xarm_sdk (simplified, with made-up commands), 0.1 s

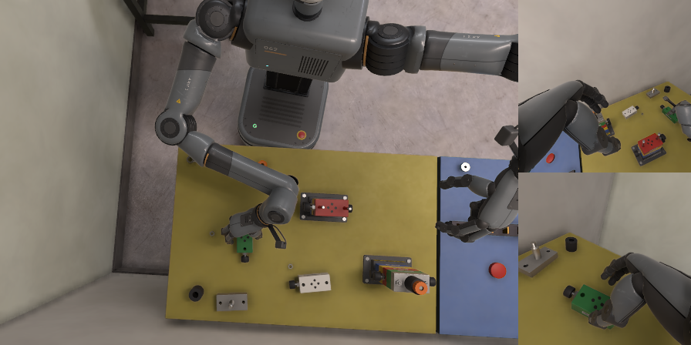R 627 -45 76, 35 9 -93, 26 -97 0, 63, tips 17 7 124, 27 87 125, 6 86 125, -13 40 66. L 452 330 475, 5 -38 -93, -99 -14 0, 60, tips 17 -8 124, 27 -85 125, 6 -85 125, -13 -40 67. Base. Camera 518 -18 1126, -9 -2 -100, -20 98 0
right.set_servo_cartesian([626.9, -44.6, 75.8, 179.9, -21.5, 14.9])
right.set_gripper_position(559)
right.move_thumb(16.6, 6.9, 123.8)
right.move_index(27.2, 86.6, 124.8)
right.move_middle(5.6, 86.4, 125.1)
right.move_ring(-13.1, 40.2, 66.4)
left.set_servo_cartesian([451.8, 330.3, 474.9, -179.9, -22.3, -82.2])
left.set_gripper_position(534)
left.move_thumb(17.3, -8.3, 123.7)
left.move_index(27.1, -85.4, 124.9)
left.move_middle(5.6, -84.9, 124.9)
left.move_ring(-13.1, -40.2, 66.7)
base.move(0.0, 0.0, 0.0)

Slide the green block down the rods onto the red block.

right.set_servo_cartesian([627.1, -45.7, 65.6, 179.9, -21.0, 12.4])
right.set_gripper_position(561)
right.move_thumb(17.3, 6.8, 123.8)
right.move_index(27.0, 86.9, 124.8)
right.move_middle(5.6, 86.6, 125.1)
right.move_ring(-13.3, 40.2, 66.5)
left.set_servo_cartesian([451.4, 330.0, 475.2, -179.8, -22.3, -82.2])
left.set_gripper_position(532)
left.move_thumb(17.2, -8.5, 123.8)
left.move_index(27.2, -85.7, 124.8)
left.move_middle(5.6, -85.4, 124.9)
left.move_ring(-13.0, -40.6, 67.2)
